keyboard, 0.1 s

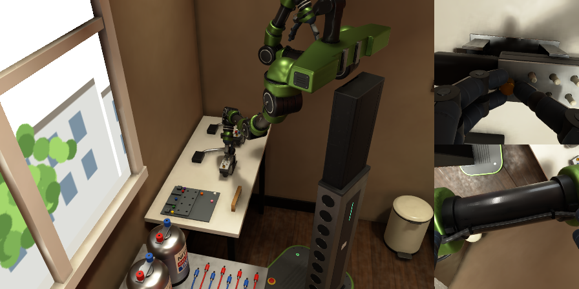R 373 635 1705, 0 100 0, -71 0 71, 126, tips 0 -75 146, 12 74 147, -12 74 147. L 1 1307 1763, 0 100 2, -28 2 -96, 5, tips 0 15 145, 12 -7 147, -12 -6 147. Base. Camera 2261, -3 58 82, 100 5 0

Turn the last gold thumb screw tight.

L> e11 x5 index 0 1 -1 middle 0 2 -1
